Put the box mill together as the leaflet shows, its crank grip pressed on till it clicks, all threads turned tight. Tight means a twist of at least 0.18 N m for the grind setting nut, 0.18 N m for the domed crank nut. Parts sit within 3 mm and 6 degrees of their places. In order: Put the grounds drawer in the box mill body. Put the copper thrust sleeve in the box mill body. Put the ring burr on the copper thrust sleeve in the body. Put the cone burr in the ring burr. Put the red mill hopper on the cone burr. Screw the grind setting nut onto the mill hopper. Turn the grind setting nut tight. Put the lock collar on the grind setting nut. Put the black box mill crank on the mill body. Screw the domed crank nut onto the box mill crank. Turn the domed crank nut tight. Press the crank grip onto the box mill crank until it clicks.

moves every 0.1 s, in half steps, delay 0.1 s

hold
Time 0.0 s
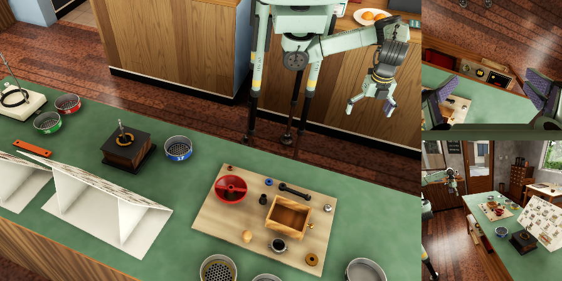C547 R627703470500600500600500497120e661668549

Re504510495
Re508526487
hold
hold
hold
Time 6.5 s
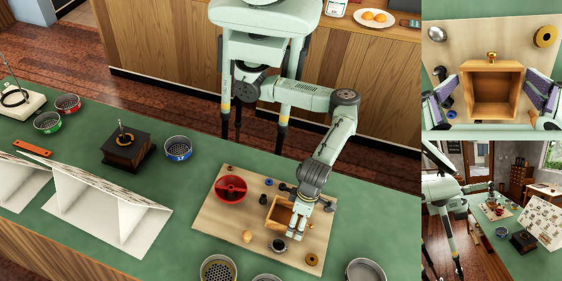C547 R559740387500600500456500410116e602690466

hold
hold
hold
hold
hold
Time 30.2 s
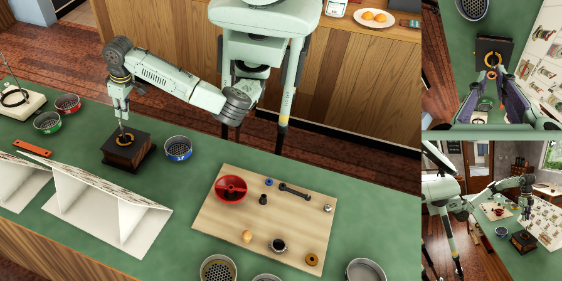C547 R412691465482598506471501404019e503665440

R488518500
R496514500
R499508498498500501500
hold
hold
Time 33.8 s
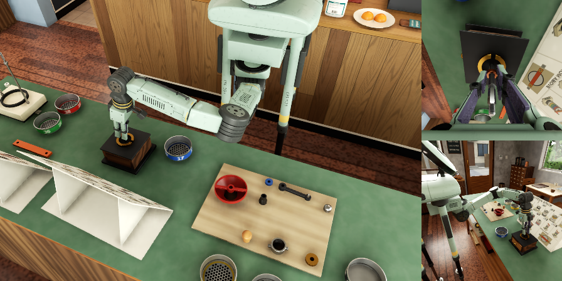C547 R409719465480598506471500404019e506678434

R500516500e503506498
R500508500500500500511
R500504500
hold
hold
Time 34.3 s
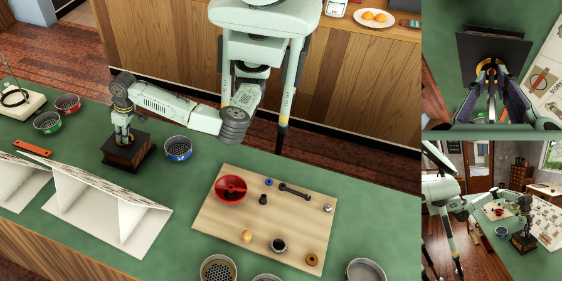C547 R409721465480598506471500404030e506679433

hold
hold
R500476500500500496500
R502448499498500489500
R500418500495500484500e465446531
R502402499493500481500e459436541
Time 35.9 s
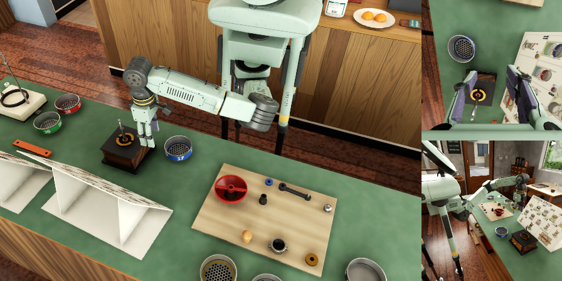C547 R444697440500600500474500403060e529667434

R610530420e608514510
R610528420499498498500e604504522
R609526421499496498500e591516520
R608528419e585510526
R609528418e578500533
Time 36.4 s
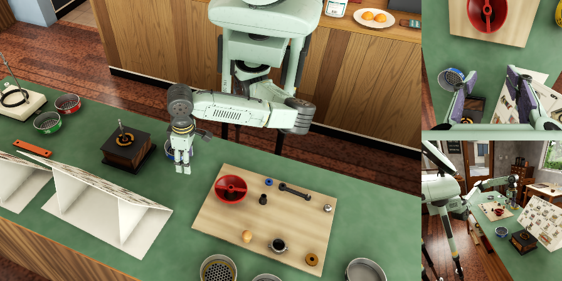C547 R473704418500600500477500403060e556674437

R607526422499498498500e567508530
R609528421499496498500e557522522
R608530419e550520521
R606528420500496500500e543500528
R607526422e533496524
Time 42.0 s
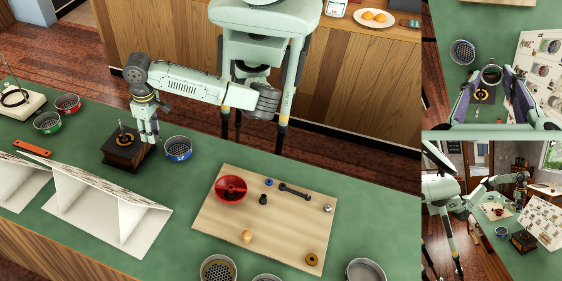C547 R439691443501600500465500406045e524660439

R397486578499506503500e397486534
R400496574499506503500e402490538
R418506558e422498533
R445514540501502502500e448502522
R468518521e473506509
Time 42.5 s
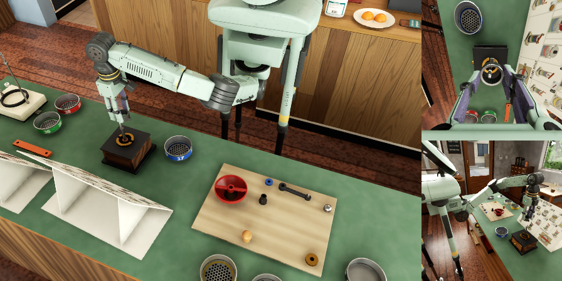C547 R411689464501600500462500408045e494658448

R488518507498502501500e492508498
R497514499e501508495
R500508500e502504496
hold
hold
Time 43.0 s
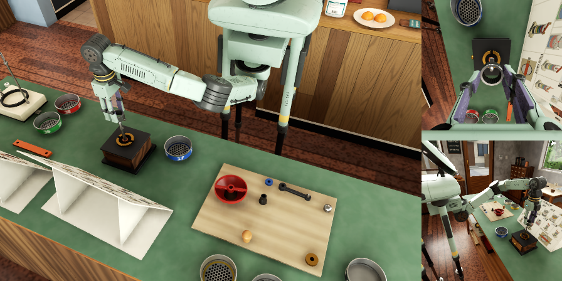C547 R408693466500600500460500408045e492659448

hold
R502522499
R500548500
R500572500e508528479
R500584500e510532478
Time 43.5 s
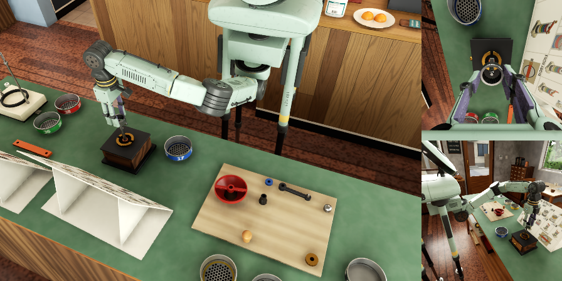C547 R408702466500600500461500408045e493663445

R500582500e508532479
R500568500e506530483
R500548500e504522488
R500528500501502502500e503512493
hold
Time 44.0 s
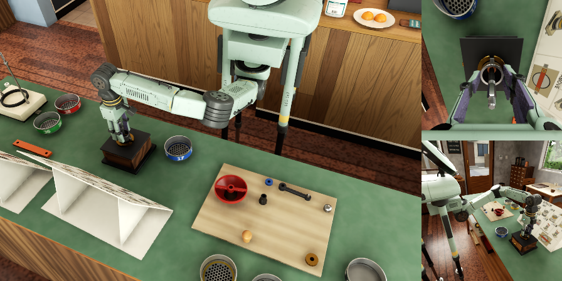C547 R408718466500600500460500408045e494669441

R501502502500500500500
hold
hold
hold
R500504500
R500508500
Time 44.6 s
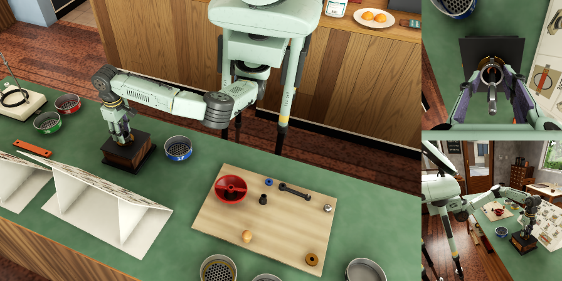C547 R408719466500600500460500408045e494670441

R500510500
R500508500
R500510500
R500510500
hold
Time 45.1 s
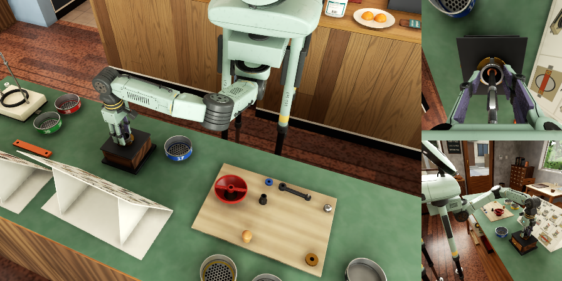C547 R408722466500600500460500408045e494671440

hold
R500502500500500500510
hold
hold
hold
hold
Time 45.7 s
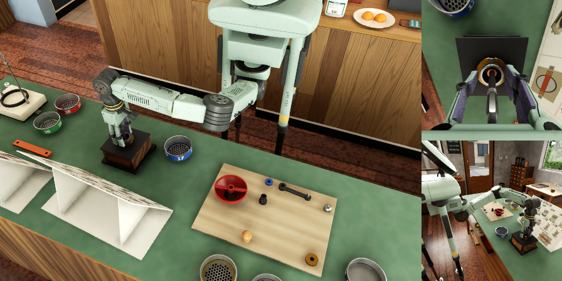C547 R408722466500600500460500408055e494672440

hold
R500476500
R500450500
R500424500e499464517
R500406500e496456524
R502396499e495456526
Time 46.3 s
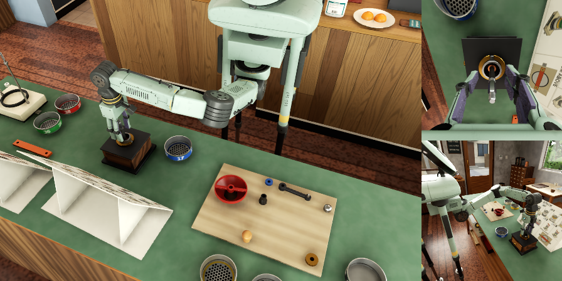C547 R408713466500600500460500408055e494668442

R511402496e503460524
R548430478e540470501
R586466460500498500479e582484477
R611496447e610500462
R620516447500498500500e619512461
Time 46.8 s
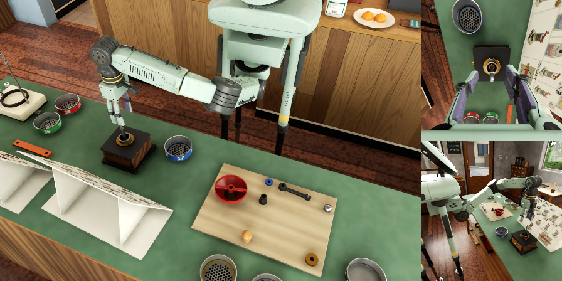C547 R421692460499600500461500408053e509659442

R618528448501498497500e619522468
R619534445501496497500e620528475
R617534446e618534483
R618532448e617536493
R618532448501498497500e617542500
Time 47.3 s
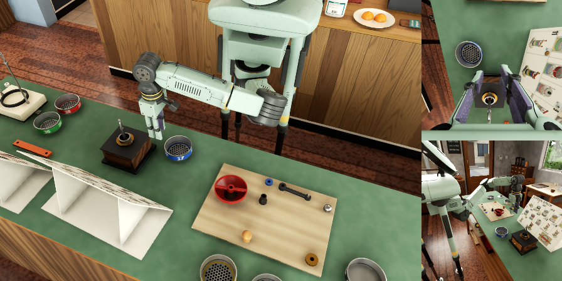C547 R452699446499600500463499407034e541666436

R621534446501496497500e617544509
R618532448e614534523
R620534447502498499500e618518541
R618532448500498500500e610520548
R620532447499496498500e604508561
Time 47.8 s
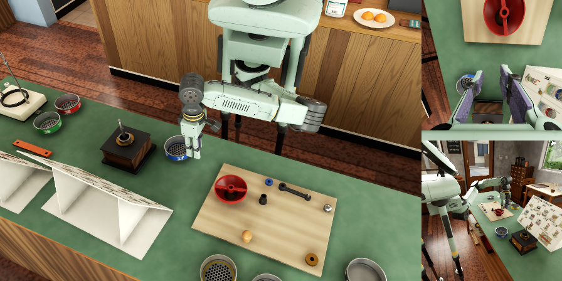C547 R480706433499600500465500406034e566674440

R615532447e590510560
R620532447e584508566
R616530449502498499500e571506564
R615530450e562518556
R607532452499498498500e551510553
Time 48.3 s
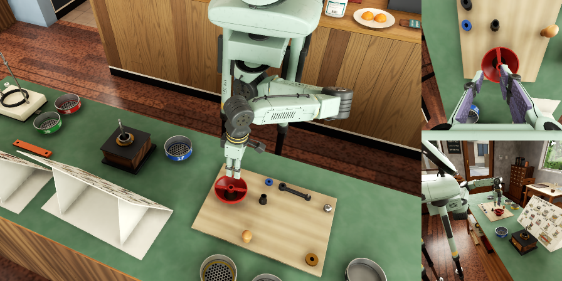C547 R515716417499600501467501406034e594678460

R590532460499498498500e539498549
R562532472e524500532
R533532485
R512526493
R503516498
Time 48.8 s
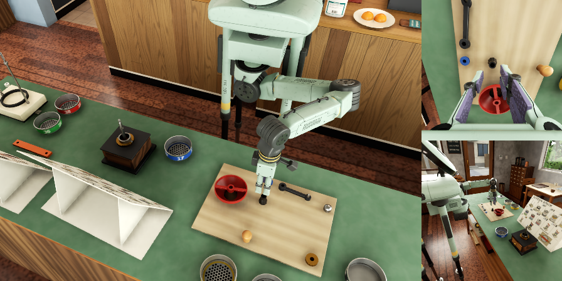C547 R533724410500600501468501405034e600680467

R500506500
hold
hold
R500518500
R500536500
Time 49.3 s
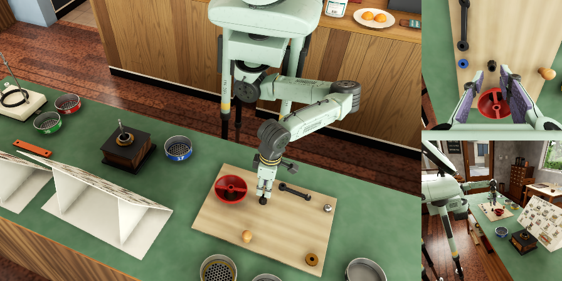C547 R533726409500600500468500405034e601682467

R500546500
R502542499e507514503
R500534500498500501500e505508504
R500520500498500501476e504510502
R500510500
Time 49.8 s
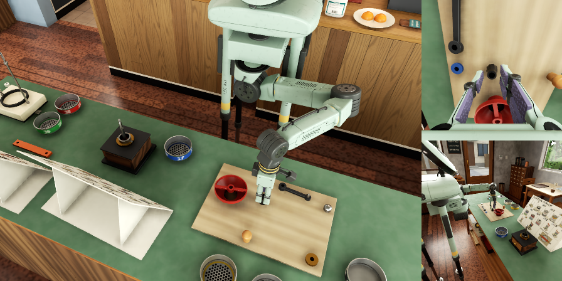C547 R533736409500600500468500405034e602686467

hold
hold
hold
hold
hold
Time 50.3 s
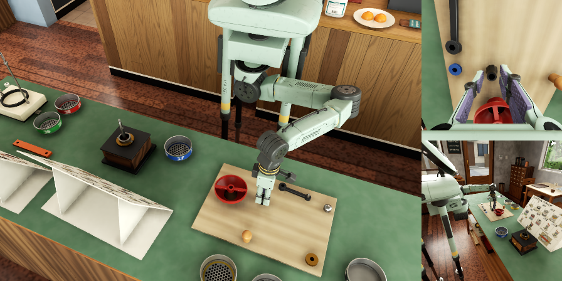C547 R533737409500600500468500405027e602686467

hold
hold
hold
hold
hold
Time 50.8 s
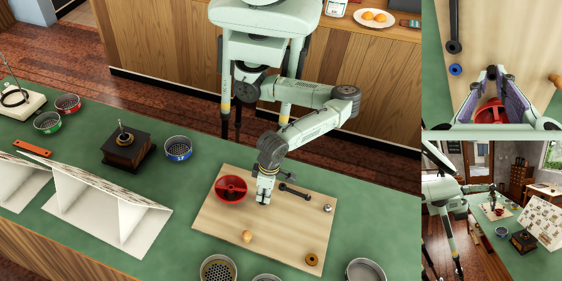C547 R533737409500600500468500405018e602686467

R500476500
R500446500
R493410504e486454499
R480390510e476438496
R446400523501498497500e465438484
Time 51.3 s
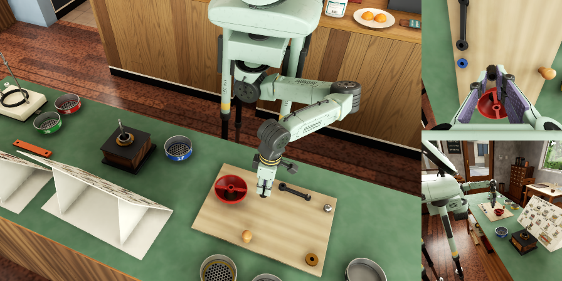C547 R532723410499600500468500405018e601681467

R413424538e453444472
R391448547500498500500e444448466
R380460553501498502500e438452463
R377466555501498502500e432466452
R377468555501498502500e423482441
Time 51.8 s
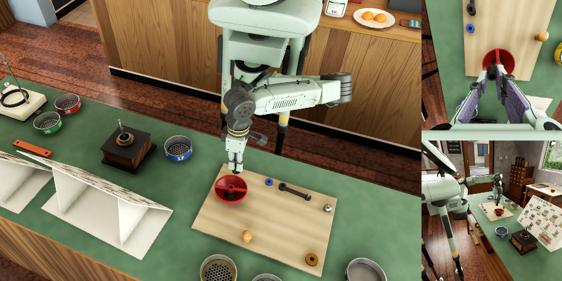C547 R507706421501600500470500405018e588666460

R379470554501496502500e415488439
R379470554e404492441
R377468555501498502500e394488447
R377466555e385490452
R379466554500498500500e379490461
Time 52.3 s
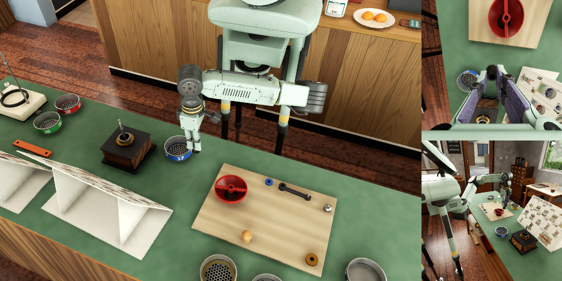C547 R470696438501600500472500404018e556661443

R382468552500496500500e375494470
R377468555
R381468555499498503500e370494494
R381468555499498503500e370496506
R377472555499498503500e372486523
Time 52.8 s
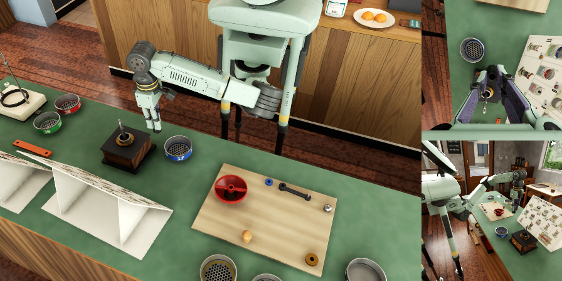C547 R438687453501600501475501403018e521658440

R378482553e380482537
R384492551499496503500e388488542
R405506541e413498534
R433514529
R463518515
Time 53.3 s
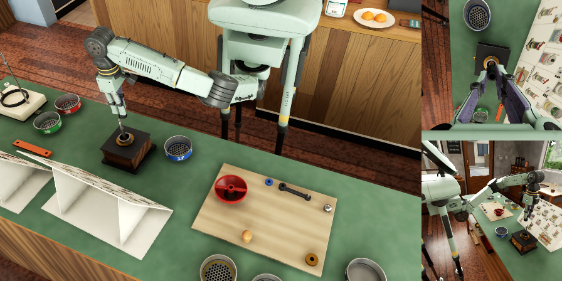C547 R411686465501600500477500403018e494656449

R484520505
R497514499
R501508497
hold
hold
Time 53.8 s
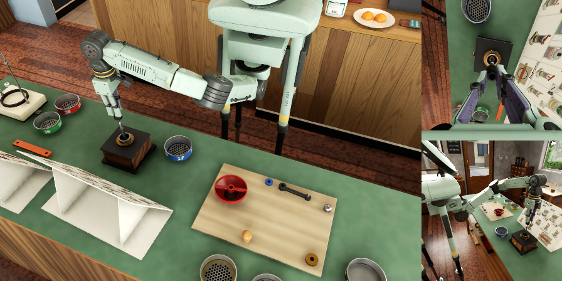C547 R409689466500600500477500403018e493658449

hold
R500502500
R500508500
R500510500
R500510500
R502510499
R502510499
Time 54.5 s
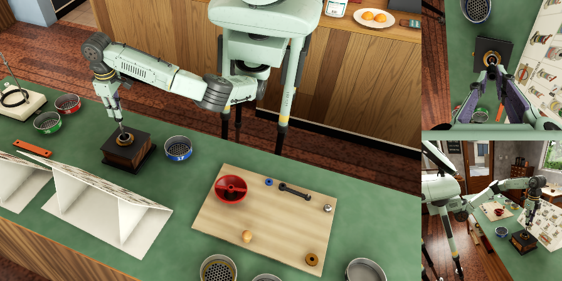C547 R409691466500600500477500403018e493659448

R500510500
R500510500
R500510500
R500510500
R500510500
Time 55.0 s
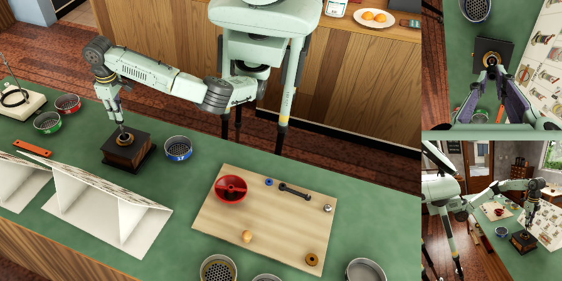C547 R409694466500600500477500403018e493660447

R500510500
R500510500e503498501
R500510500
R500508500
R500510500
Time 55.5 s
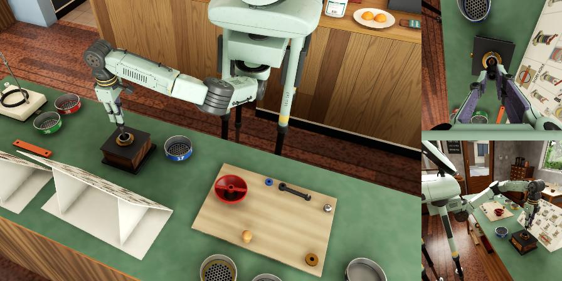C547 R409697466500600500477500403018e494661446

R500510500
R500510500
R500510500
R500510500
R500508500
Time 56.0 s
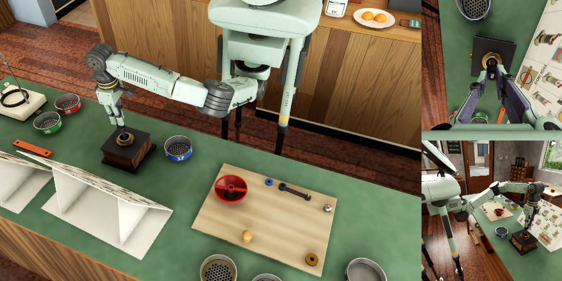C547 R409700466500600500477500403018e494662445

hold
hold
hold
R500520500
R500542500
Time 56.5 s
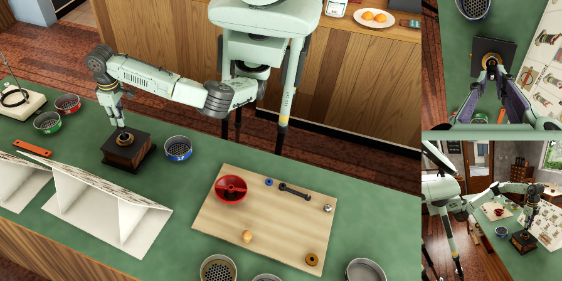C547 R409701466500600500477500403018e494663445

R500558500e503520486
R500558500e504518488
R500544500e504514491
R500532500e500512493
R500516500
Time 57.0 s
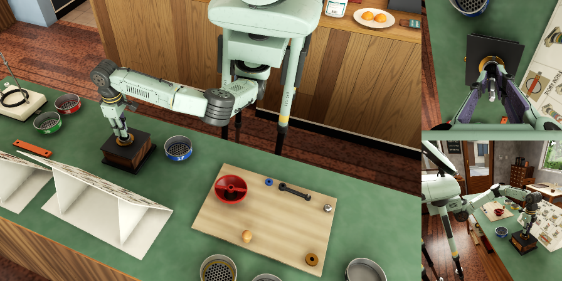C547 R409715466500600500477500403018e495668442

R500508500500500500511
hold
hold
hold
hold
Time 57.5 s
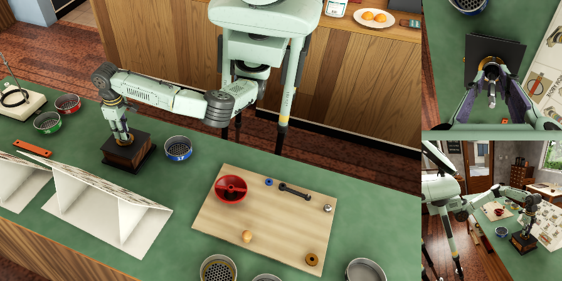C547 R409716466500600500477500403029e495669441

hold
R500476500
R500448500
R501418502
R506404499e498454527
R527412486
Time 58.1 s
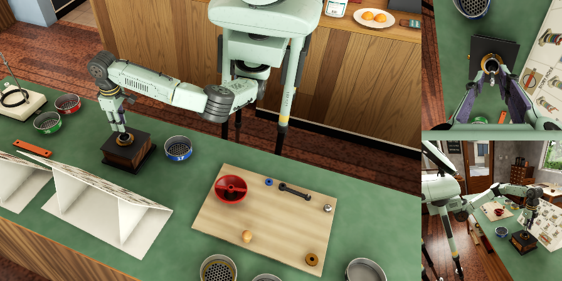C547 R409701466500600500477500403029e494662445

R555430472
R589468454
R609502441499498498509e609504465
R616524437e622512466
R617532439e622524471
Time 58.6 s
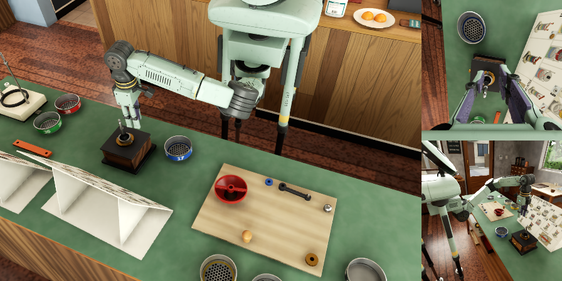C547 R429693455500600499477499403033e511660441

R620536440e623534475
R620536440502498499500e622538485
R617536439e618542494
R621538437e619546503
R621536437e613542514
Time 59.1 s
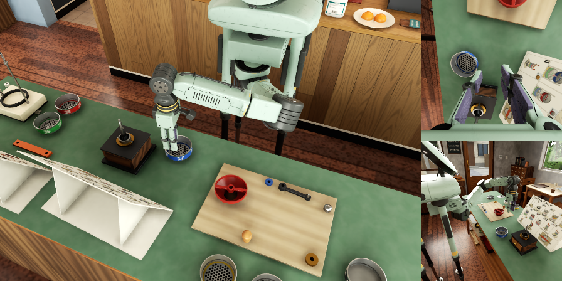C547 R464703437499600500478500402038e550671436

R619536438501498497500e614518534
R621536437e610516544
R617534442e600510550
R607534445e587506552
R598534450499498498500e571516544
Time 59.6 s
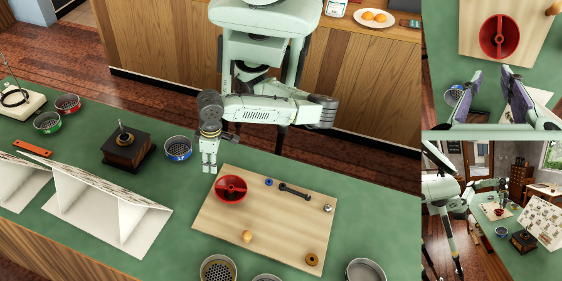C547 R496713420500600501479500402038e579675447

R565536465e545526524
R535536481e526524512
R514528492
R505516497
R502506499
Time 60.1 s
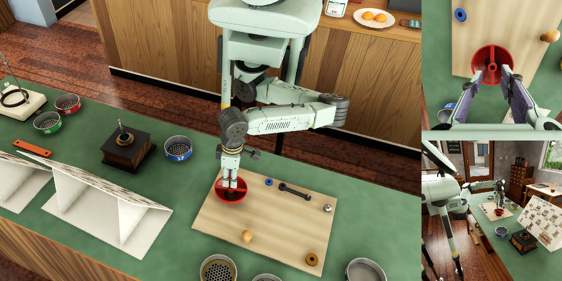C547 R506720415500600500480500402038e586681451

hold
hold
hold
R500518500
R500538500500498500500
R502550499500496500500
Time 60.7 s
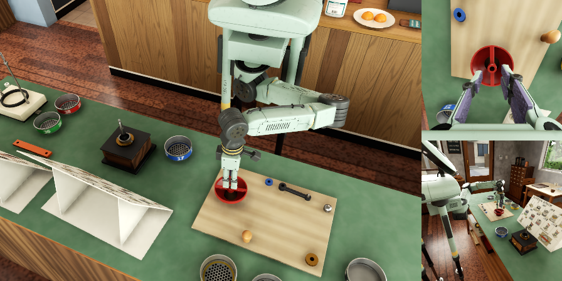C547 R506723415500600500480500402038e586683450

R501548497e506520499
R500538500e505510501
R500524500500500500472e505508501
R500510500
hold
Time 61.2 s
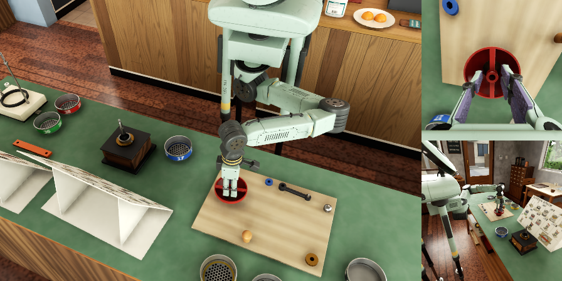C547 R506733415500600500482500402036e587686450

hold
hold
hold
hold
hold
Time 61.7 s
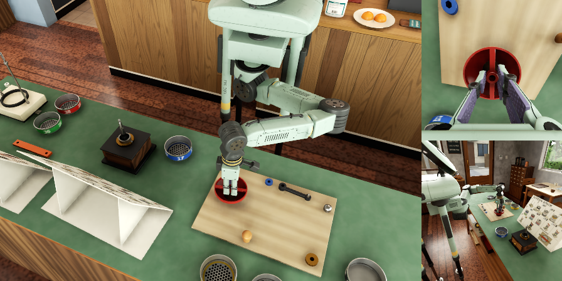C547 R506733415500600500482500402022e587686450

R500478500
R500450500
R497416502e488458503
R486394508e478444502
R459394520500502500500e460440491
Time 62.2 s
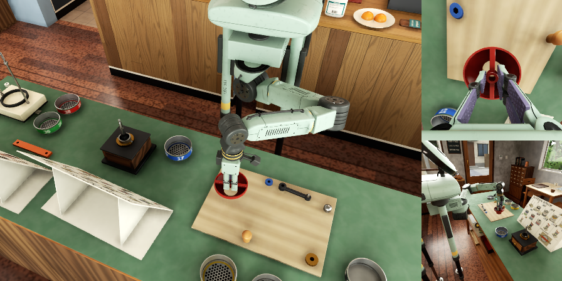C547 R505720415500600500482500402022e585679451

R432410534500506500500e445442482
R407430547500508500500e429444475
R397448555500506500500e422452475
R394454557500506500500e416456476
R395456554499508503500e411456481
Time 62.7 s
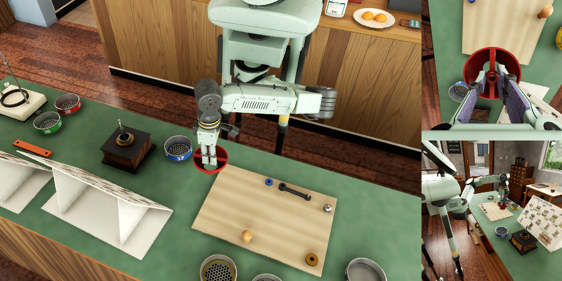C547 R484700427501600500477500403022e565664445

R395456554499508503500e406468479
R391454556501506502500e392486472
R391454556500506500500e389482483
R391454556500508500500e386476496
R392456558498508501500e380490498
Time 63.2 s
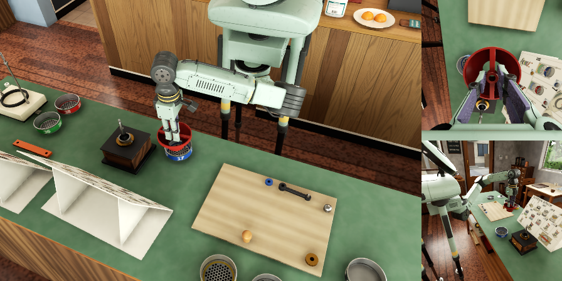C547 R455688442501600500470500404022e536657440

R391462556499506503500e379492505
R390474557501506502500e386486520
R387482561501508502500e386484531
R392494558498508501500e395492535
R398502552498506501500e402498535
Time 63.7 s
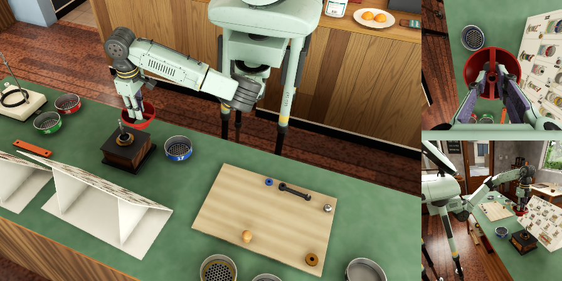C547 R428681456501600501465501406022e510655444

R421510540499504503500e428504527
R447516527499504503500e453506519
R474516511
R489514502
R497510499
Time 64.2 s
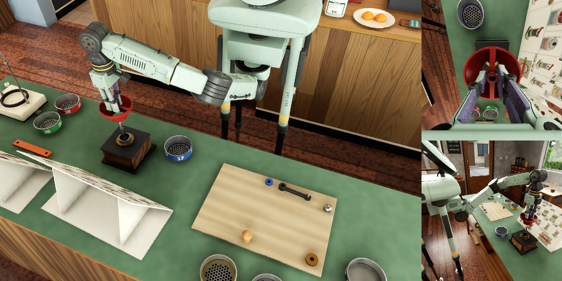C547 R409684466500600500461500408022e492656451

R500506500
R500502500
hold
hold
R502518499
